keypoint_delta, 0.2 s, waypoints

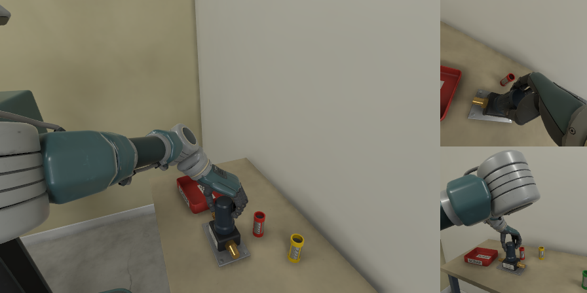R 5 416 450, -1 100 -1, 100 1 9, 41, tips 16 19 124, 22 75 126, 3 75 126, -12 69 122, -28 70 109. Base. Camera 535, -1 46 89, 100 1 0

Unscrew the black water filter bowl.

R498501499521499484480499518t501541485i498475493m501485496r500500500l500500500 B500500500
